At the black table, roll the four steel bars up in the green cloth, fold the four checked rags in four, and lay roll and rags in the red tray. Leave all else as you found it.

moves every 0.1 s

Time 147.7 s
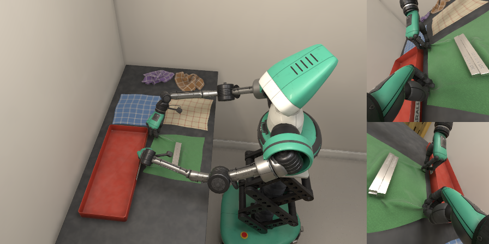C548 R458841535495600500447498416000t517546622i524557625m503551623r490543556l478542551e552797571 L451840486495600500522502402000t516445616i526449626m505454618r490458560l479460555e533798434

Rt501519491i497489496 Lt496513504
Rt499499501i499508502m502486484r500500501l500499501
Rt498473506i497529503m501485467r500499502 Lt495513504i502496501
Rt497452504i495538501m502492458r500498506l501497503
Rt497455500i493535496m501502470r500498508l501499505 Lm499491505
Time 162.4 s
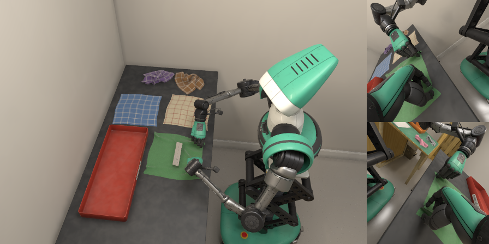C548 R519847523500600501488501401005t516533622i516563624m506543572r490540564l479539557e585810595 L513846475500600500487500401005t516468623i516438624m507456570r491460561l479460556e568821401

Rt501511497i502488497m500500497r500500497l501500497 Lt499510501i499491501l500500502
Rt500503500i500496500m500500497r500500497 Lt499508501i499492501m500500502r500499503
Rt499497502i499503502m500500497r500500497l500500498 Lt499507501i499493501r500500502l500500502
Rt499496502i499504502m500500497r500500497l500500498 Lm499500502
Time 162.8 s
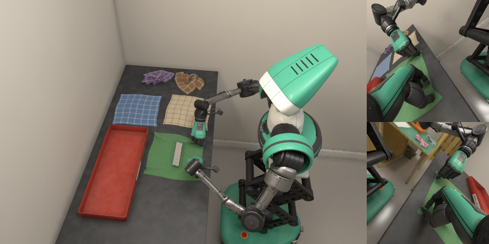C548 R519847523500600501488501401000t516539622i517556623m506543568r491540560l479539555e585810595 L513846475500600500487500401016t515475624i515432625m507456573r490459565l479460558e568821401

Rt499496501 Lt500500501i500498500m499500502l500501502
Rt500494502i499506502m500500502r500500502l500500501 Lt501492498i501505499m500500501l501501501
Rt500491502i499508502m500501504r499500504l500500504 L500503501t502484496i502513497m500500497r500500497l501500498
Rt500491502i499509502m500500504l500499503 L500503501t502477493i502520494
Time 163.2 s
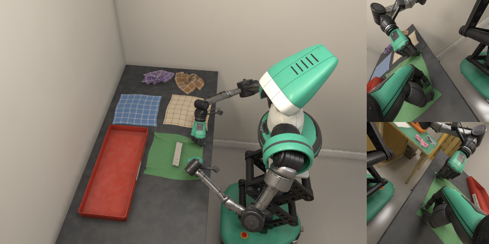C548 R519847523500600501488501401003t516534623i516560624m506544570r490540562l479539556e585810595 L513846475500600500487500401001t516464622i517440623m506456572r490460564l479461558e568821401

Rt499491502i498509502r500500502l500500502 Lt501484495m500500497r500500497l501500497
Rt499492501i498508501m500500502r500500502l500500502 Lt500494499i501505499m500500497r500500497l501500498
R500503499t499495501i498506501m500500502r500500502 Lt500497500i501503500m500500497l500500498
Rm500500502r500500502l500500502 Lt499498500i500502500m500500497r500500497l500500498
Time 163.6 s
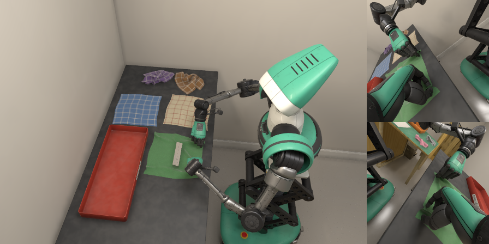C548 R519847523500600501488501401012t515528624i515564625m506543573r490540565l478539559e585810595 L513846475500600500487500401000t517459621i517444623m506456568r490460561l479461555e568821401

Rt500503500i500501500m500500502r500501501 Lt499500501i499500501m500500497l500500498
Rt501509498i501495499m500500499r500501499l501501499 Lt499502501i499499501m500500497r500499497l500499498
Rt501514496i502489497m500500497r500500497l501501497 Lt499503501i499498501m500499498
Rt502515496i502487496r500500497 Li499497501m500499500r500498499l500499500
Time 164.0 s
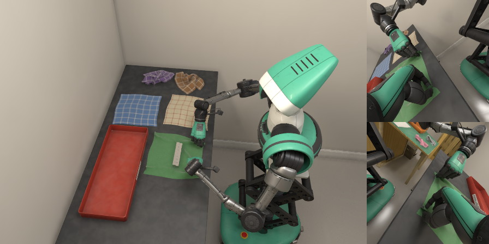C548 R519847523500600501488501401000t516538622i516559623m507543571r490540563l479540557e585810595 L513846475500600500487500401000t516461622i516443624m506456565r490459558l479460553e568821401

Rt501508498i501492498m500500497r500500497l501500498 Lt499503501i499496501m500500502r500499501l500500501
Rt500502500i500496499m500500497r500500497l500500498 Lm500501503r500500503l500500502
Rt500505499i501493498m500500497l500500498 Lt500503501m500500502r500500502
Rt500504499m500500497r500500497l500500498 L500502501t500504501i500497501m500500502r500501503l500500502
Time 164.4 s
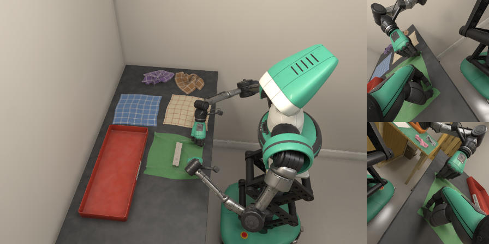C548 R519847523500600501488501401000t516542621i516556623m507544568r490540560l479540555e585810594 L513846475500600500487500401000t515462623i516441624m506456568r490458560l478460555e568821401

Rt501509497i502489496m500500497l500501498 Li499496501m500500507r500501506l501501505
Rt501508497m500500497r500501498l500501498 Lt500498500i500501500m500501505r500501504l501501504
Rt501507497i502491497m500500497r500501498l500501498 Lt501493498i501506498m500500501r499500500l501500500
Rt500506498i501491497m500501498 Lt501489497i502510497m500500497r500500497
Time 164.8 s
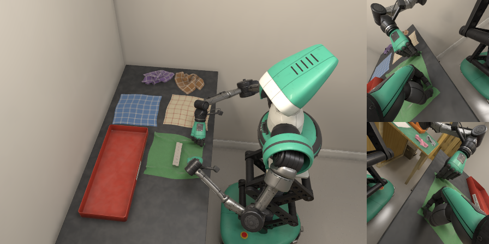C548 R519847523500600501488501401000t516542621i517556623m507544564r490541557l478541552e585810595 L513846475500600500487500401000t516459622i516443623m507457572r490459564l479460557e568821401

Rt501512495i502486494r499501499l500501499 Lt501485494i502514494m500500497l500500497
Rt501513495i502485494 L500501500t501486494i502514494m500500497r500500497l500500498
Rr500501499 Lt501487495i502513495m500500497r500500497l500500498
Rt501512495r500502499 Lt501488495m500500497l500499498
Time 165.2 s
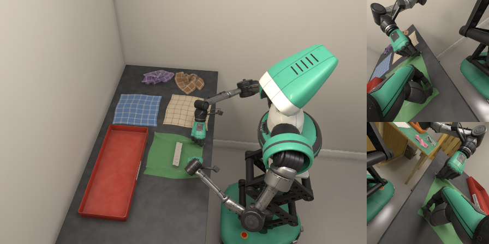C548 R519847523500600501488501401000t516542622i516556623m507544563r490542556l478542551e585810595 L513846476500600500487500401000t516458622i516444623m507456568r490460560l479460555e568821401

Rt501511496i502487495 Li502512496m500500497r500499497l500499498
Rt501510497i502488496 Lt501489496i502511496m500500497l500499498
R499502500t501509497i502489496 Lt501490497i502510497m500500497r500499498l500499498
Rt501508497i502490497 Lt500492497i501509497m500499498r500499498l500499498
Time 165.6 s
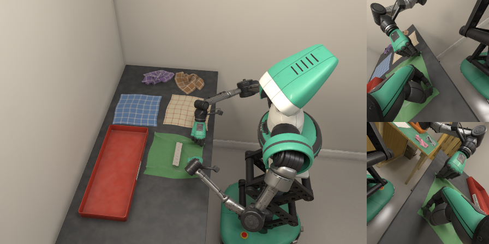C548 R519847523500600501488501401000t516542622i517555624m507544563r490543556l478542551e585810594 L513846476500600500487500401000t516458623i517444624m507456564r490458557l478459552e568821401

Lm500499498
Ri501491497 Lt500491497r499499499
R500502501 Lr499499499
Rt500508497
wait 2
R499500501 L499500500
R499498501500500500500 L498498500
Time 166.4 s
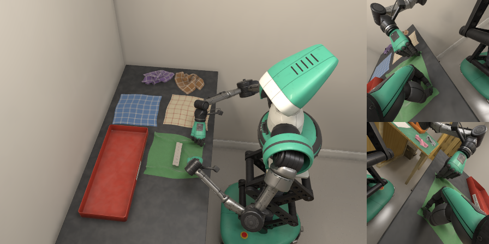C548 R519847523500600501488501401000t516542622i516555624m507544563r490543556l478542551e585810594 L513846475500600500487500401000t516458623i516444624m507455563r490457556l478458551e568821401

R498495500 L497494500i502510497
R497490500 L497490501
R496487500499500500500 L496487501
R495486501 L494486501t500490496i501510496
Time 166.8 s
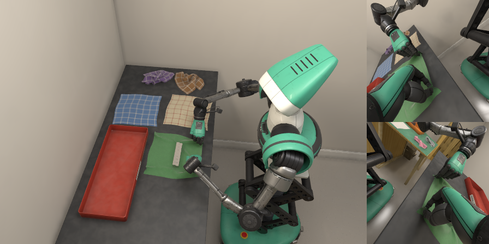C548 R518843523500600500488500401000t516541622i516555624m507544563r490543556l478542551e584810594 L511842476500600500487500401000t516459623i517444624m507455563r490457556l478458551e566820402

R492486501 L491485501
R488484502500500499500 L488483503500500499500
R485482502500500498500 L485482503500500498500
R483482503500500498500 L484483503500500497500
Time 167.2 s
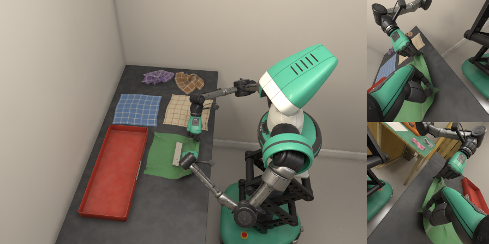C548 R514837523502600500488500401000t516541622i516555624m507544563r490543556l478542551e579808593 L507836477502600500487500401000t516458623i516444624m507455563r490457556l478458551e560818405

R482484503500500497500 L482485503500500497500
R480487503499500497500 L481487504500500497500
R479489503500500497500 L479489503499500497500
R478491503500500497500 L477491503499500497500
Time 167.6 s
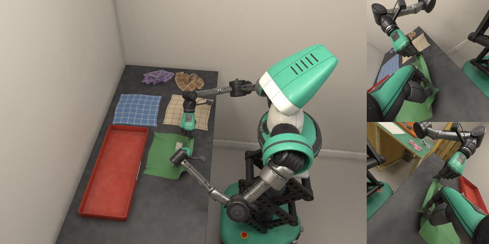C548 R505831525506600499488500401000t516541622i516555624m507544563r490543556l478542551e572806589 L499830478507600499487500401000t516458623i516444624m507455563r490457556l478458551e552814409

R477492503500500497500 L477492503
R479494503500500497500 L479493503500500498500
R484495502 L484495502500499498500
R490496501500500499500 L490496501
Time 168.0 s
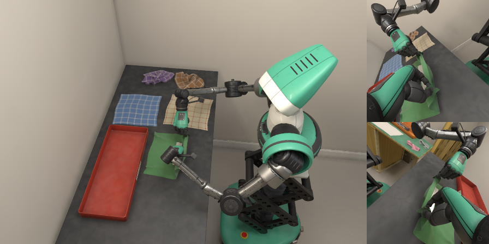C548 R497829526510599499488500401000t516541622i516555624m507544563r490543556l478542551e565803585 L491828479510599499488500401000t516458623i516444624m507455563r490457556l478458551e546810415

R495498501 L496498500500500500500
L499499500
L500500500
hold
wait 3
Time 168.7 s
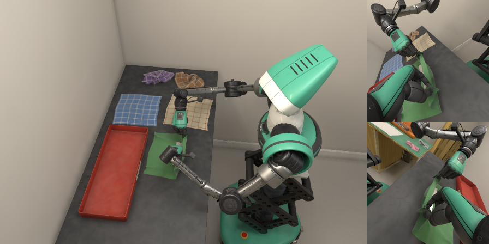C548 R497829526510599499488500401000t516541622i516555624m507544563r490543556l478542551e564802584 L490828479510600499487500401000t516458623i516444624m507455563r490457556l478458551e545809415

R498501500 L498501500500500499500
R494502500500500499500 L494502501499500498500
R488504501499500498500 L488505502499500498500
R483506502499500497500 L483506502500500497500
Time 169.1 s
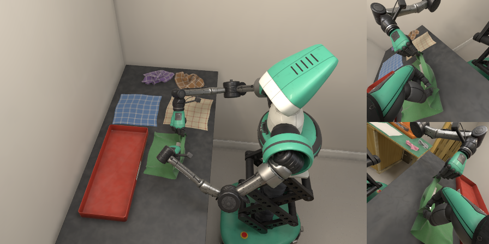C548 R494830526512599498488500401000t516541622i516555624m507544563r490543556l478542551e562802583 L487829479512599498487500401000t516458623i516444624m507455563r490457556l478458551e543808417

R480508503500500496500 L480508502500500497500
R479508503500500497500 L480508503499500497500
R481509502500500497500 L482509503499500497500
R485510502500500498500 L485510502
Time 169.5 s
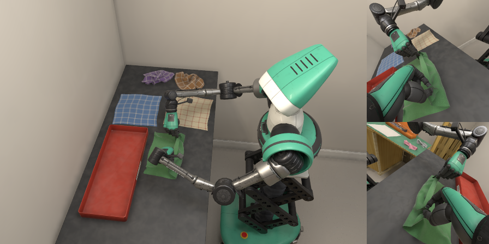C548 R486834527518598498488500401000t516541622i516555624m507544563r490543556l478542551e556799576 L480833480518598498487500401000t516458623i516444624m507455563r490457556l478458551e538804423

R488512501500500498500 L488512501500500498500
R490512501500500498500 L491513501500500498500
R492512501 L493512501
R494511501500500499500 L494511501500500499500
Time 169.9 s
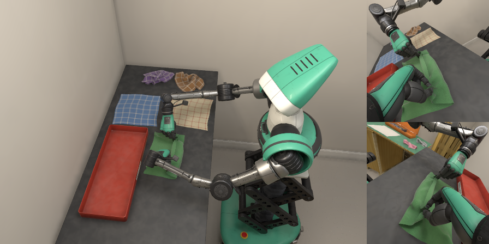C548 R482839528520598498488500401000t516541622i516555624m507544563r490543556l478542551e553797571 L476838481520598498487500401000t516458623i516444624m507455563r490457556l478458551e536801427

R497510501 L497510500
R499510500 L499509500
R501509500 L500509500
R501508500 L501508500
